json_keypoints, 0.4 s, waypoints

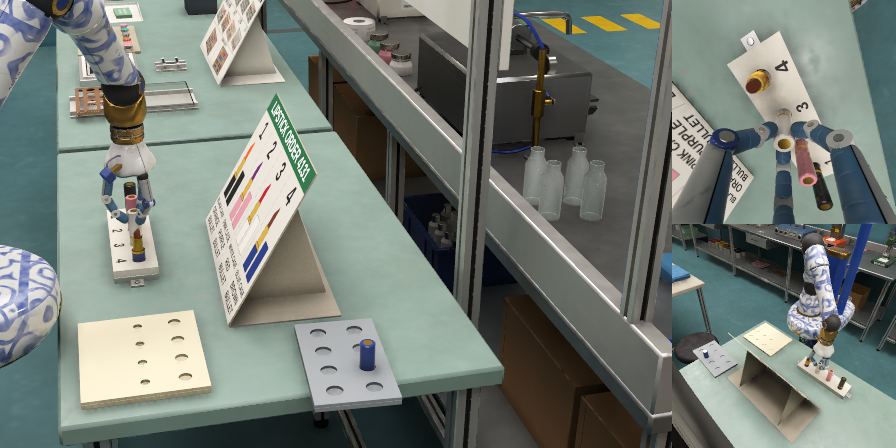R 364 289 86, 0 0 -100, -54 84 0, 18, tips 0 -17 146, 14 9 146, -16 8 146. Base. Camera 324 -1473 883, 21 88 -43, 97 -23 0
{"arm": {"points": [364.3, 288.4, 205.8, 374.3, 272.6, 85.8, 353.7, 304.8, 85.9], "thumb": [0.0, -16.7, 145.9], "index": [14.4, 9.0, 146.2], "middle": [-15.6, 8.1, 146.0]}, "base": [0.0, 0.0, 0.000]}

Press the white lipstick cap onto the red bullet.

{"arm": {"points": [364.6, 288.5, 213.7, 376.4, 269.6, 93.6, 351.8, 308.2, 93.8], "thumb": [0.0, -21.7, 146.0], "index": [19.0, 11.7, 146.6], "middle": [-19.1, 10.7, 146.3]}}
